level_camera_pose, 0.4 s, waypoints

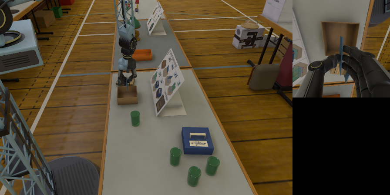R -141 763 1160, -10 99 6, -99 -10 -6, 0, tips 0 -12 176, 30 10 178, 0 10 178, -30 10 178. Base. Camera 893, -1 62 79, 100 1 0
R465691540490599506401490494000t500500500i500500500m500500500r500500500 B500500500

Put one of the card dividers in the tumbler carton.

R464691531489599506401490491000t500506497i500496499m500498499r500497499
